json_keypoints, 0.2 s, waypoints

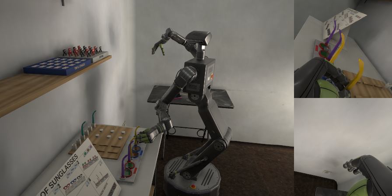R 481 -178 452, 0 0 -100, 100 0 0, 96, tips 15 -12 123, 21 106 124, 4 106 125, -13 107 122, -28 104 102. L 171 684 78, 84 43 -33, 45 -89 -2, 0, tips 15 -39 124, 24 -53 125, 7 -53 125, -10 -43 56, -22 -41 51. Base. Camera -491 1716 782, 47 -81 -34, -86 -50 1
{"right": {"points": [481.8, -178.4, 572.2, 423.4, -178.4, 452.4, 539.4, -178.5, 452.0], "thumb": [15.0, -12.0, 123.1], "index": [21.1, 105.6, 124.2], "middle": [4.0, 106.3, 125.3], "ring": [-12.5, 106.7, 121.6], "little": [-28.1, 104.4, 102.2]}, "left": {"points": [70.0, 632.5, 117.6, 175.3, 674.9, 77.5, 166.4, 692.8, 77.9], "thumb": [15.4, -39.1, 123.5], "index": [23.7, -52.8, 125.3], "middle": [6.7, -53.0, 125.4], "ring": [-9.8, -42.7, 56.1], "little": [-22.0, -41.5, 51.2]}, "base": [0.0, 0.0, 0.000]}

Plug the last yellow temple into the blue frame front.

{"right": {"points": [481.7, -178.2, 572.3, 423.3, -178.3, 452.5, 539.3, -178.3, 452.1]}, "left": {"points": [68.7, 632.6, 112.6, 173.9, 675.1, 72.4, 164.9, 693.0, 72.9], "thumb": [21.8, -76.2, 102.5], "index": [18.6, -33.5, 116.1], "middle": [4.0, -32.3, 112.4], "ring": [-9.9, -42.9, 55.8], "little": [-21.3, -40.6, 52.0]}}
